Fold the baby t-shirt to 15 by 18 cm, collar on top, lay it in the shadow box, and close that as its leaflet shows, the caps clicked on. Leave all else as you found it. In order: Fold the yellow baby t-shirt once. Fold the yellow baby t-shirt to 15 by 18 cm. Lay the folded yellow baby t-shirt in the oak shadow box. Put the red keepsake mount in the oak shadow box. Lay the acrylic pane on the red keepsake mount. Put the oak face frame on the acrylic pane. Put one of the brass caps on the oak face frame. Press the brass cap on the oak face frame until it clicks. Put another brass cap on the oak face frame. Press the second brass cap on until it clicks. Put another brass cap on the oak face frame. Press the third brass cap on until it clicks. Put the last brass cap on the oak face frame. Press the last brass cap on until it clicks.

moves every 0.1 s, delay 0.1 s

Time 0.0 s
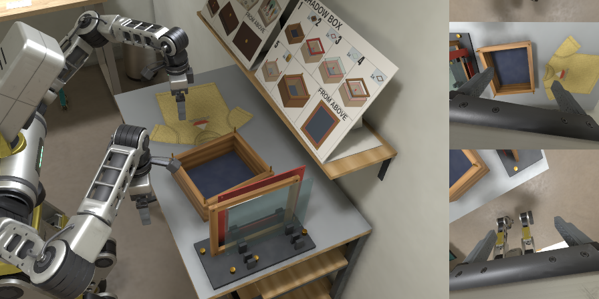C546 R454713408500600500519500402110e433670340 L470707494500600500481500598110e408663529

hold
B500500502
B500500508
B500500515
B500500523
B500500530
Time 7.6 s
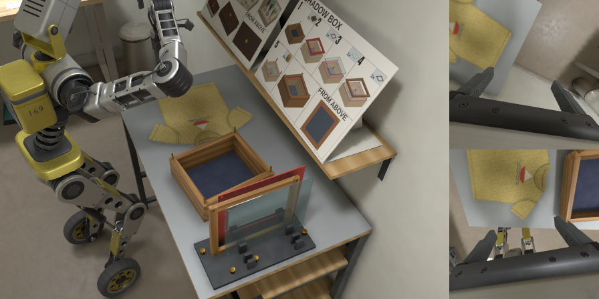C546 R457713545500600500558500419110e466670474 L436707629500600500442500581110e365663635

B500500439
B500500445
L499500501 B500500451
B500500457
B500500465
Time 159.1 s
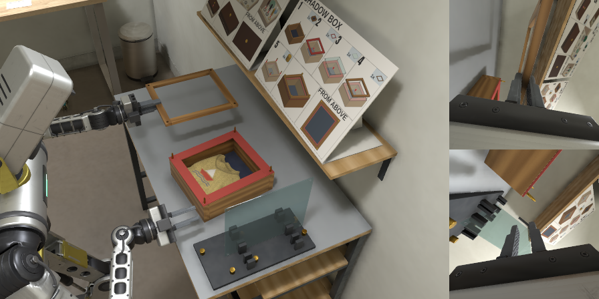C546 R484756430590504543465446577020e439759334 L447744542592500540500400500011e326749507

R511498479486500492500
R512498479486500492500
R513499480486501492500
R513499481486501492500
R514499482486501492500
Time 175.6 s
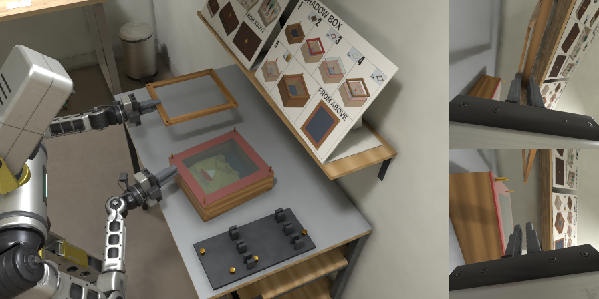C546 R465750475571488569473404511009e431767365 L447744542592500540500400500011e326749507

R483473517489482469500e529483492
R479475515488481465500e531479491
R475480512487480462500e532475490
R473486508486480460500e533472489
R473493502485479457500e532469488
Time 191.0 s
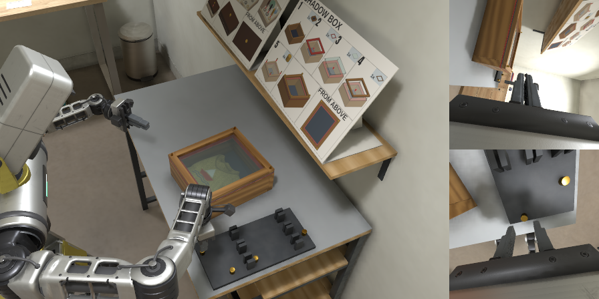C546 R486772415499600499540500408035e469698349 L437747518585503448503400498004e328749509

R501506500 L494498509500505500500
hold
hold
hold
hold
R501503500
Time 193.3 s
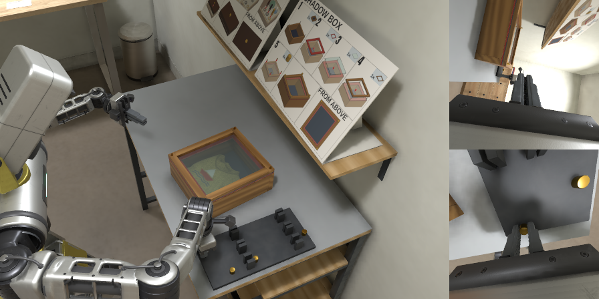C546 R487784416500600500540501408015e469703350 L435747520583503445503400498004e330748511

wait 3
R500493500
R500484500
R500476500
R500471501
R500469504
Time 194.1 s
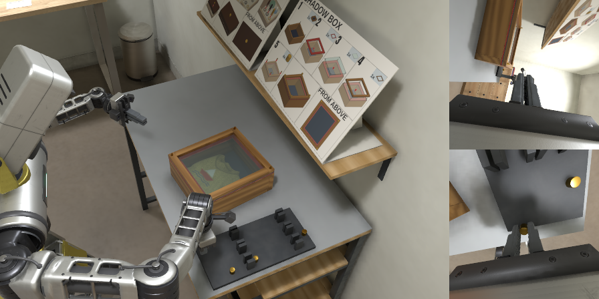C546 R487776416500600501540501408015e469699349 L435747520583503445503400498004e330748511

R500469508
R499470514
R499471520
R500477523
R500483525
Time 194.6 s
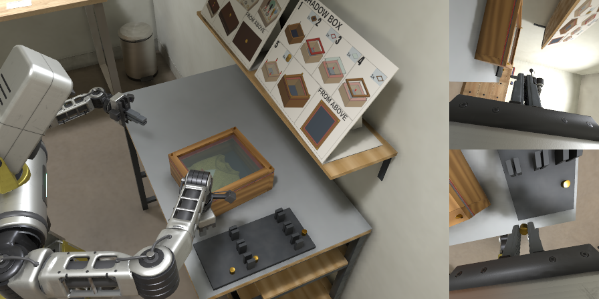C546 R487759423500600500540501408015e469692355 L435747520583503445503400498004e330748511

R500488529
R501491532500500499500e496495533
R502494533
R502495533
R501497528
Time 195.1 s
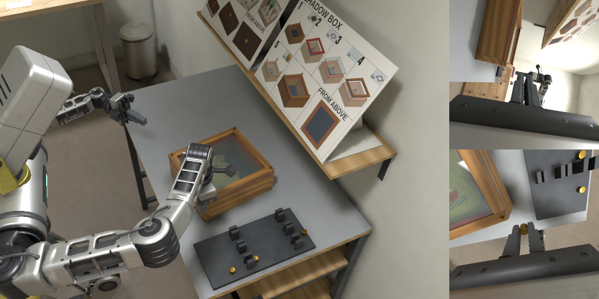C546 R487754440500600500540500408015e467691373 L435747520583503445503400498004e330749511

R501500520500500500500
R501505512
R500508507
R500506503
hold
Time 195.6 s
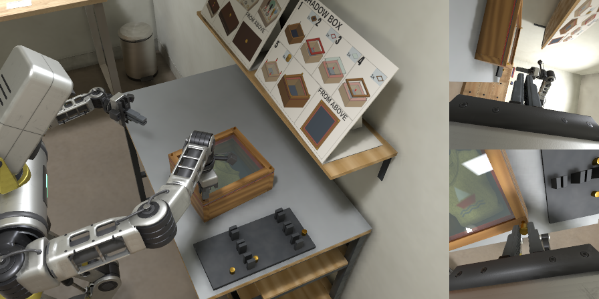C546 R488755448500600500540500408015e465693380 L435747520583504445503400498004e330749511

hold
R500502500
R500504500
R500505500
R500505500
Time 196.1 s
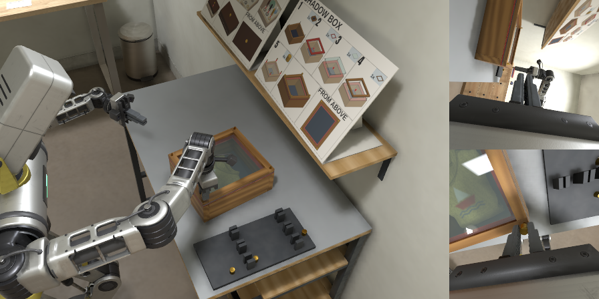C546 R488757448500600500540500408015e465694380 L435747520583503445503400498004e330749511

R500505500
R500505500
R500505500
R500504500
R500503500
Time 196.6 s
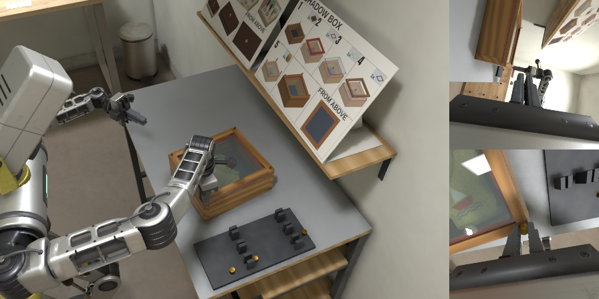C546 R488760448500600500540500408015e465695380 L435747520583503445503400498004e330749511

R500503500
hold
R500503500
hold
hold
R500504500
R500505500
R500506500
hold
R500507500
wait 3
R500508500
R500509500
hold
R500510500
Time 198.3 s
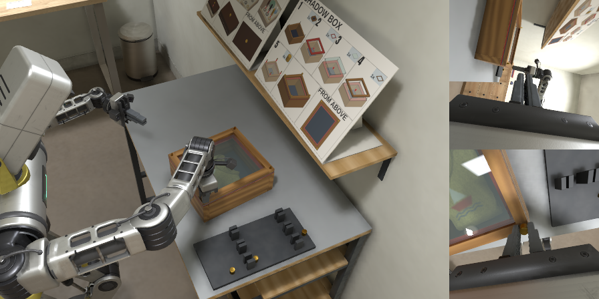C546 R488760448500600500540500408015e465696380 L435746520583503445503400498004e330749511

hold
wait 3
R500510500
R500511500
R500512500
hold
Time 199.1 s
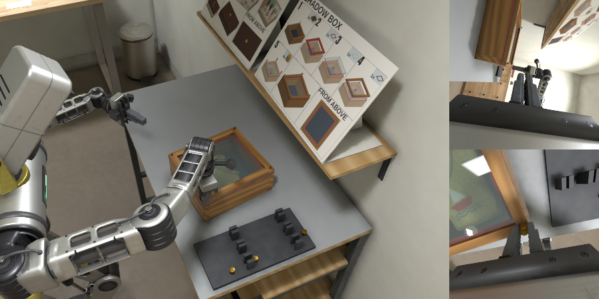C546 R488761448500600500540500408015e465696380 L435746520583503445503400498004e330749511

hold
hold
R500507500
R499505500
R499502500
R500501500500500500510
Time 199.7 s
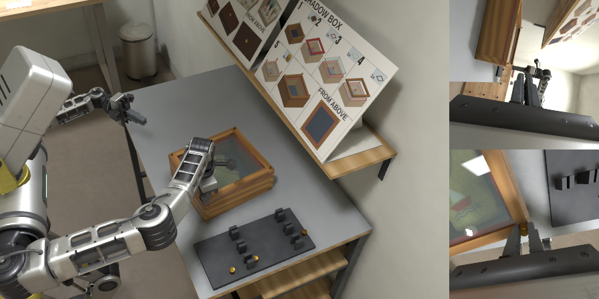C546 R488761448500600500540500408015e465696380 L435747520583503445503400498004e330749511

R500500500500500500509
hold
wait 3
R500499500
R500495500
R500492500
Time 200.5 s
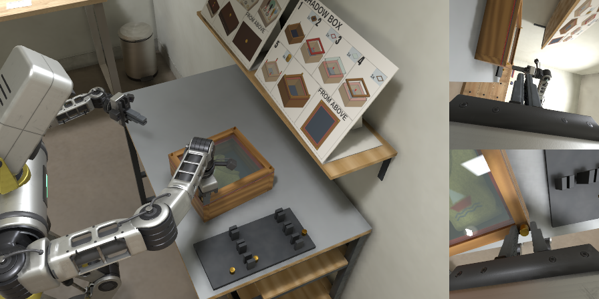C546 R488760448500600500540500408024e465695380 L435746520583504445503400498004e330749511

R500490500
R500491500
R500495500
hold
hold
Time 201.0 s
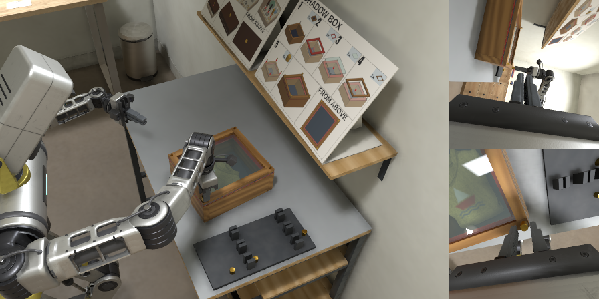C546 R488756448500600500540500408024e465694380 L435746520583503445503400498004e330749511

R499500500500500500490
hold
R500499500
hold
R500500500500500500486
R500500500
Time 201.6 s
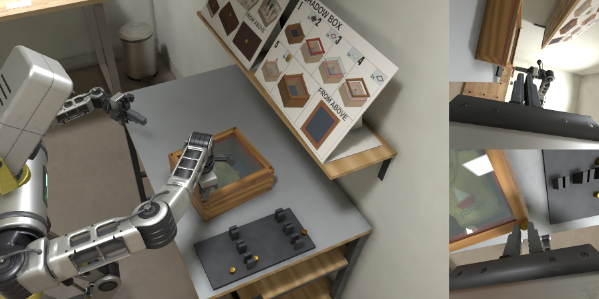C546 R488756448500600500540500408000e465693380 L435746520583503445503400498004e330749511

hold
hold
R500501500
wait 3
R500502500
R500503500
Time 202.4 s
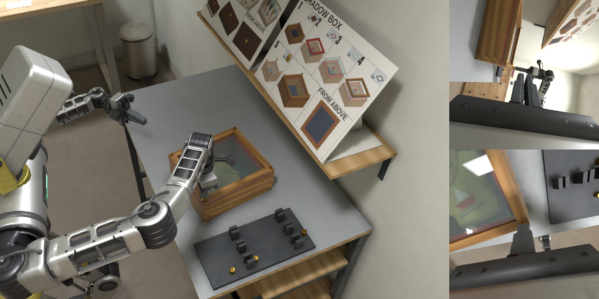C546 R488757448500600500540500408000e465694380 L435746520583503445503400498004e330749511

R500503500
R500503500
R500505500
R500506500
R500507500
R500509500
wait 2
R500510500
R500511500
R500512500
hold
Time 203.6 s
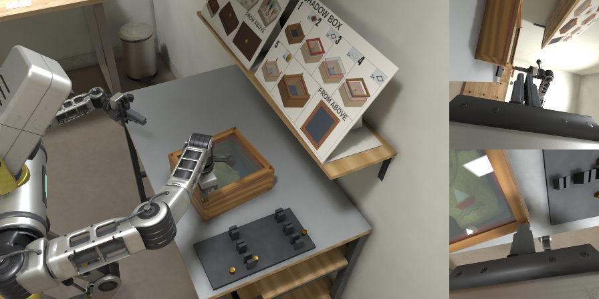C546 R488757448501600501540500408000e465694380 L435746520583503445503400498004e330749511

hold
R500513500
R500514500
R500514500
R500514500
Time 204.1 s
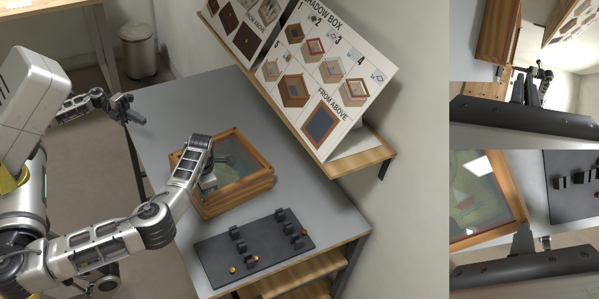C546 R488757448501600501540500408000e465694380 L435746520583503445503400498004e330749511

R500515500
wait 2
R500511500
R500507500
R500503500
R500500500500500501524
R500498500
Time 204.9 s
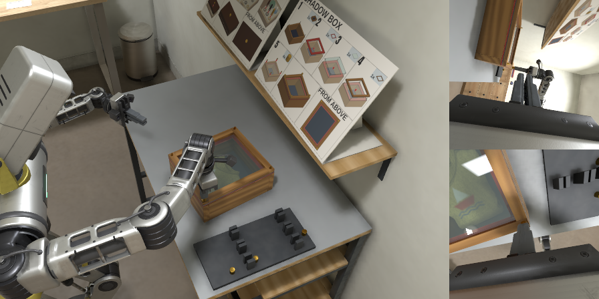C546 R488757448500600500540500408005e465694380 L435747520583503445503400498004e330749511

hold
hold
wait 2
R500501501
R500504500
R500507500
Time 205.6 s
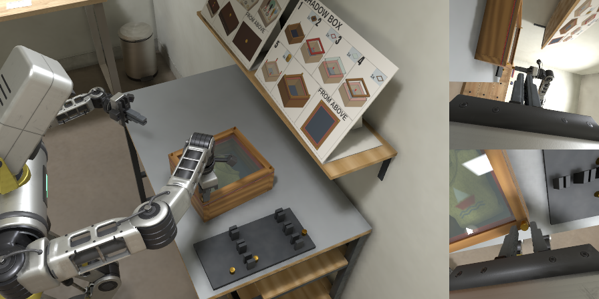C546 R488757448500600500540500408024e465694380 L435746520583504445503400498004e330749511

R500508500
R500507500
R500504500
hold
hold
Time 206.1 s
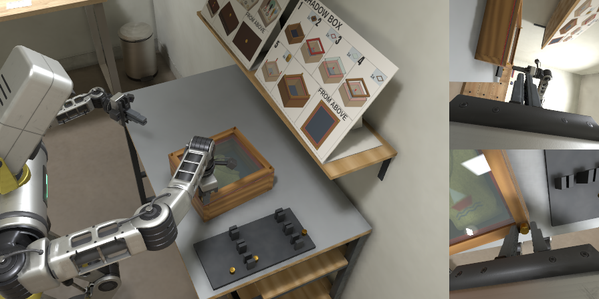C546 R488760448500600500540500408024e465696380 L435746520583503445503400498004e330749511

R500500500500500500476
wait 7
R500499500
hold
R500498500
hold
hold
R500499500
R500500500500500500510
R500500500500500500509
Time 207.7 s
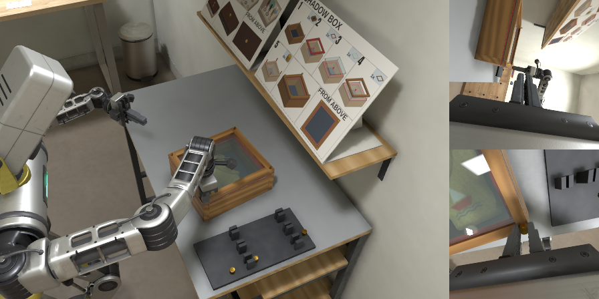C546 R488760448500600500540500408017e465696380 L435746520583503445503400498004e330749511

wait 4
R500500500
hold
hold
R500490500
R500481500
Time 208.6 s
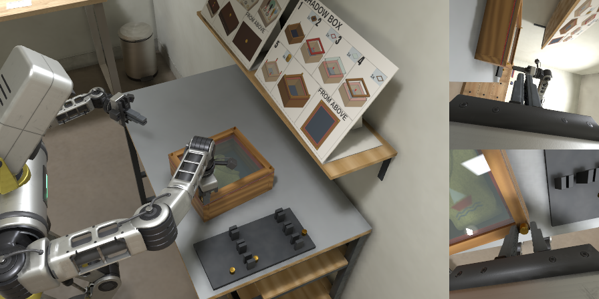C546 R488758448500600500540500408024e465695380 L435747520583503445503400498004e330749511

R502482498501499498500
R503490494502497496503
R506497484503496494500
R510503474504496493500e508493464
R514506465505496492500e507493454
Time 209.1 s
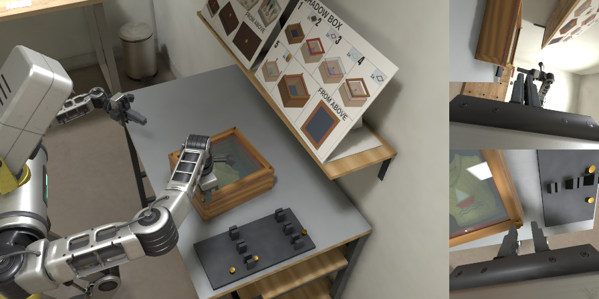C546 R491754441508600505545501411027e467690370 L435746520583503445503400498004e330748511

R515508460505496492503
R515509460505496493500
R514509463504495493500
R512511467503496494500
R511513470503497495500
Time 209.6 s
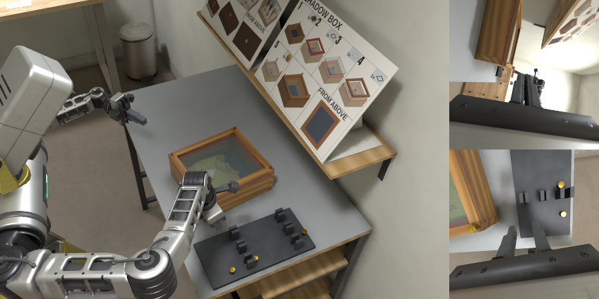C546 R498759421522597514552501415030e468691344 L435746520583503445503400498004e330749511

R511514471503497495500
R511516471503497495503
R511519473503498496500
R511520474502498496500
R510519477502498496500
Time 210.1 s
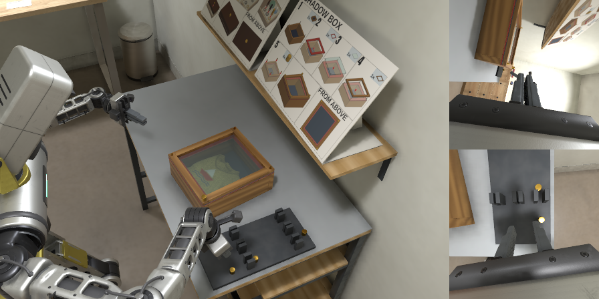C546 R504768405529593521556501417033e464697328 L435747520583503445503400498004e330749511

R508516482502498496500e494506484
R505513487e496504490
R503508491501499498500e497504493
R502504495e498501496
hold
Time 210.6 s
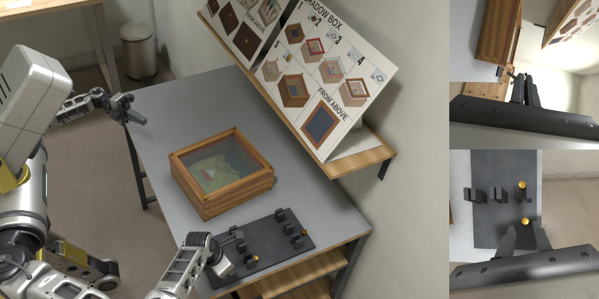C546 R506774398533591524558500419033e461699323 L435747520583503445503400498004e330748511

hold
hold
R501503501
R503507503500500500496
R505512504
